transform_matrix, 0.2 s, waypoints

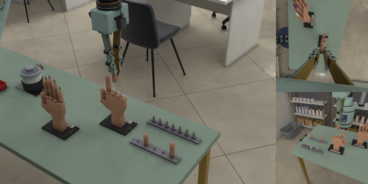R 797 92 1135, -1 -1 -100, 100 0 -1, 16. Camera -165 -738 1869, 66 50 -56, 58 -81 -3
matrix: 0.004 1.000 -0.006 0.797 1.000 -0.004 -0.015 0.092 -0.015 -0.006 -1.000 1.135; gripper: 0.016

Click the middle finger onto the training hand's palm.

matrix: 0.004 1.000 -0.001 0.800 1.000 -0.004 0.002 0.106 0.002 -0.001 -1.000 1.113; gripper: 0.008
